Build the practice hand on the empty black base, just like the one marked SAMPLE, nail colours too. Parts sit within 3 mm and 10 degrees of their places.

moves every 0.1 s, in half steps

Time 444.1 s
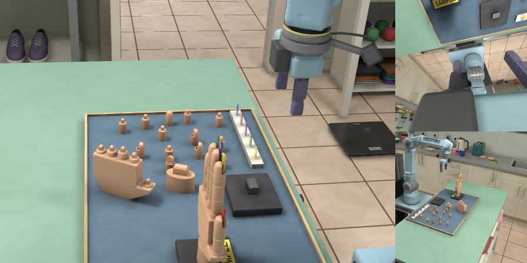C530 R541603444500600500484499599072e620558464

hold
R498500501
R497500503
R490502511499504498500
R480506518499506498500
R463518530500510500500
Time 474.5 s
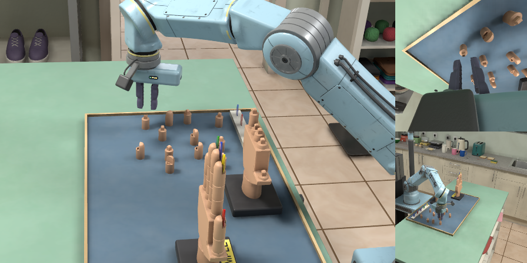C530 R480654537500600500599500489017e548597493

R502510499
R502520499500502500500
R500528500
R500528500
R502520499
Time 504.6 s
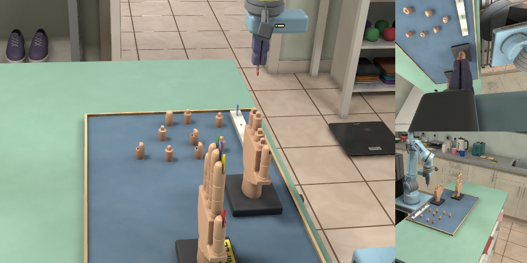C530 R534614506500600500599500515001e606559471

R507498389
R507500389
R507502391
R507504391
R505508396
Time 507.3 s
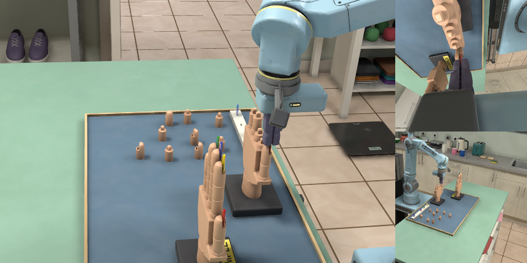C530 R536629463500600500599500516001e616558465

hold
hold
R500500500500500500510
R500500500500500500507
hold
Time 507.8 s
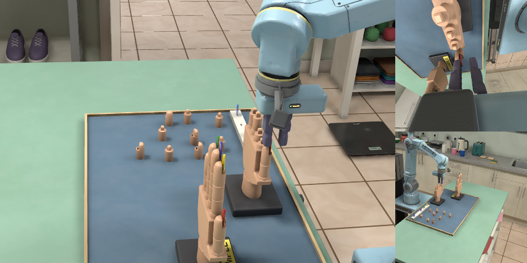C530 R536629463500600500599500516013e616558465

hold
hold
hold
R497490499
R496480500
R494468507500502500500
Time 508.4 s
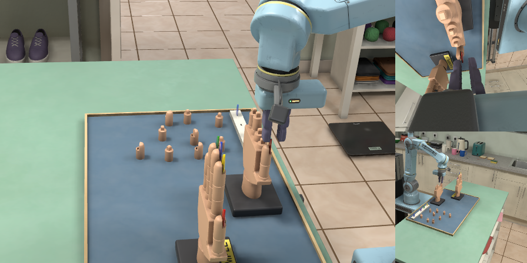C530 R536626463500600500599500515013e616558465

R493462519500506500500
R488472541500512500500
R480486562500518500504
R474498582500522500500
R471500595500526500500
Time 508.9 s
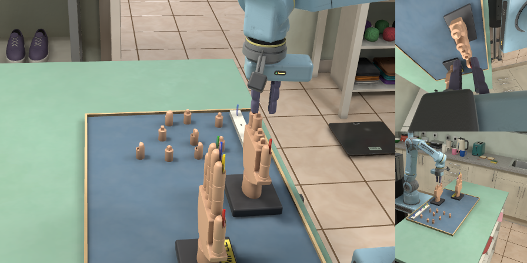C530 R531621479500600500600500500017e612558466

R469502600500528500500
R467506601500528500500
R468520603500530500500
R469538600500530500500
R472562592502526499500
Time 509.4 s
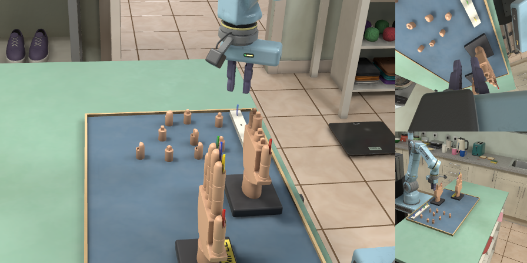C530 R523627506500600500596500473017e597561470

R474582582502522499500
R481594559501516502500
R489598538501512502500
R495582518
R498560505
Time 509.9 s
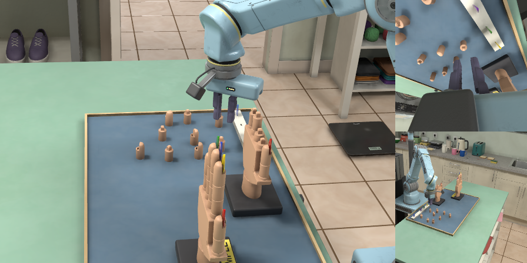C530 R519649518500600500593500462017e582567475

R500536500
R499520498
R499510498
hold
hold
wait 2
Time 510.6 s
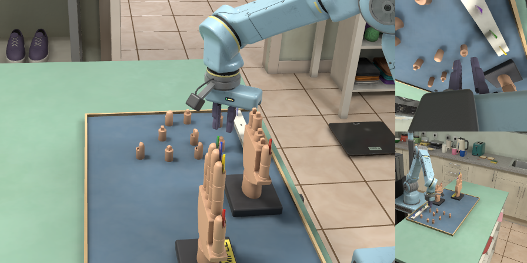C530 R519654518500600500593500463017e580568476

R502510499500514500500
R504520498500524500500e495502504
R502528499500518500500
R501528502500506500500
R502520499
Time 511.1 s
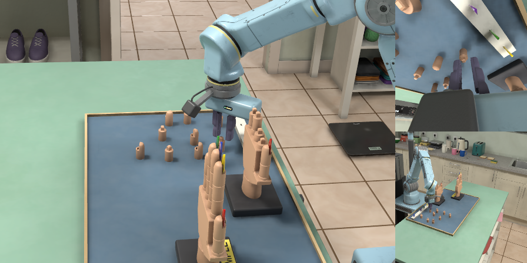C530 R520660518500600500588500452017e578569477

R503510497
hold
hold
R500500500500500500483
hold
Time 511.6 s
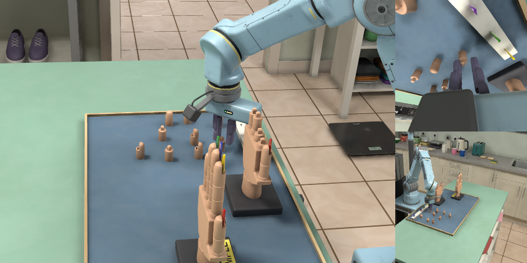C530 R520661517500600500588500452016e578569477

hold
hold
hold
hold
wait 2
R500496500
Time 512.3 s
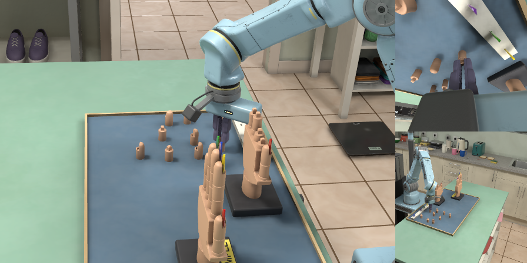C530 R520661517500600500588500452006e578569477

R500490500
R501474502
R500454500
R502428499
R501410497
